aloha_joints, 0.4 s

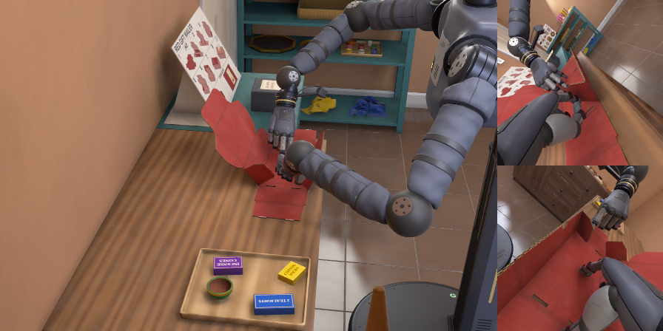R joints 70 41 -101 88 111 -39 -64, 497 -108 815, 6 2 -100, -4 100 2, 96, tips 15 -10 122, 23 105 125, 7 105 125, -10 40 66, -22 39 60. L joints 27 41 -46 104 75 -55 -61, 465 103 829, 25 -12 -96, 2 99 -12, 0, tips 33 -78 95, 28 -108 122, 5 -40 64, -10 -37 59, -22 -38 55. Torso joints 728. Base. Camera 361 1552 1763, 13 -85 -51, -99 -15 0
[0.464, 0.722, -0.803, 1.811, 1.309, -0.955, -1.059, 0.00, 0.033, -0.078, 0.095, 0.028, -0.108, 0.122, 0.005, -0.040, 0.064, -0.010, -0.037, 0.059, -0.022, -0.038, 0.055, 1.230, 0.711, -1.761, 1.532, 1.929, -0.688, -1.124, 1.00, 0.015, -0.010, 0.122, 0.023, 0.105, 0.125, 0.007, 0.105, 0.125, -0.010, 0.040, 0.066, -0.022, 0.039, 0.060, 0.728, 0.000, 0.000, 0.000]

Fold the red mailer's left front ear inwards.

[0.447, 0.695, -0.832, 1.842, 1.265, -0.968, -0.975, 0.00, 0.033, -0.078, 0.095, 0.029, -0.111, 0.121, 0.005, -0.040, 0.064, -0.009, -0.038, 0.059, -0.022, -0.038, 0.055, 1.220, 0.704, -1.768, 1.517, 1.926, -0.687, -1.127, 0.87, 0.018, -0.006, 0.124, 0.024, 0.104, 0.125, 0.005, 0.102, 0.127, -0.010, 0.040, 0.066, -0.021, 0.039, 0.060, 0.728, 0.000, 0.000, 0.000]
